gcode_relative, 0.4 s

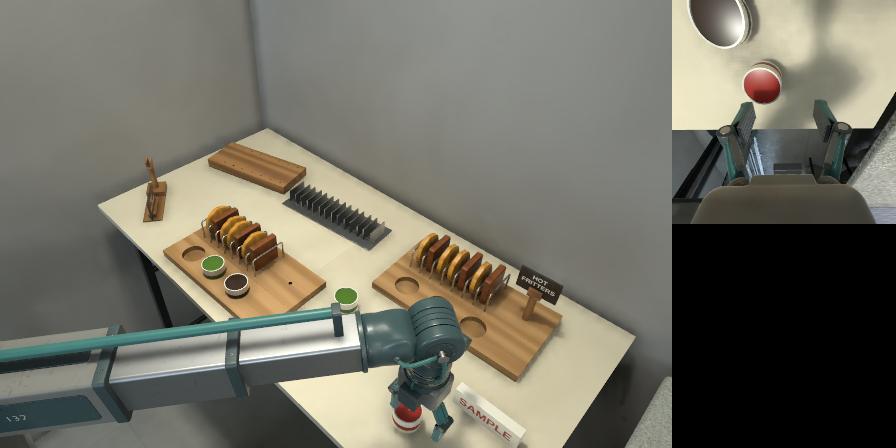R 620 -470 854, 0 0 -100, 2 -100 0, 72. Base. Camera 224 -673 1636, 54 54 -65, 70 -71 0

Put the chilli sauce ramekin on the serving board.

G91 G1 X7.7 Y14.1 Z0.0
